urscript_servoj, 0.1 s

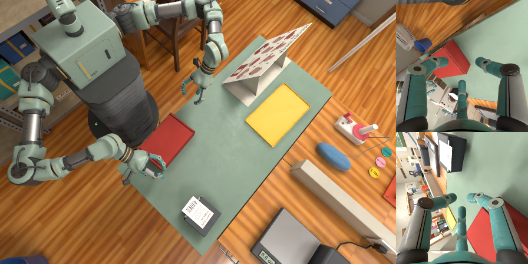R joints 90 46 -86 115 -155 70 71, 634 -147 988, 79 28 -54, -61 29 -74, 24, tips 0 -21 146, 17 10 146, -17 10 146. L joints 112 49 -95 96 -87 97 109, 496 189 1030, 1 -43 -90, -1 90 -43, 59, tips 0 38 146, 32 -19 146, -32 -18 146. Torso joints 272. Base. Camera 751 -182 1919, -13 28 -95, 73 68 10
servoj([1.5717, 0.8093, -1.4976, 2.0078, -2.7120, 1.2159, 1.2404]) # right
rq_move(212) # right
set_thumb([0.000, -0.021, 0.146]) # right
set_index([0.017, 0.010, 0.146]) # right
set_middle([-0.017, 0.010, 0.146]) # right
servoj([1.9461, 0.8548, -1.6564, 1.6758, -1.5266, 1.6849, 1.9038]) # left
rq_move(149) # left
set_thumb([0.000, 0.038, 0.146]) # left
set_index([0.032, -0.019, 0.146]) # left
set_middle([-0.032, -0.018, 0.146]) # left
set_torso([0.272])
set_base([0.000, 0.000, 0.0000])

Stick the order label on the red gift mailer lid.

servoj([1.5051, 0.8052, -1.5230, 1.8827, -2.7652, 0.9733, 1.1713]) # right
rq_move(209) # right
set_index([0.018, 0.010, 0.147]) # right
set_middle([-0.019, 0.011, 0.146]) # right
servoj([1.9490, 0.8543, -1.6561, 1.6737, -1.5255, 1.6884, 1.9019]) # left
rq_move(148) # left
set_index([0.033, -0.019, 0.146]) # left
set_middle([-0.033, -0.018, 0.147]) # left
set_torso([0.271])
set_base([0.000, 0.000, -0.0003])
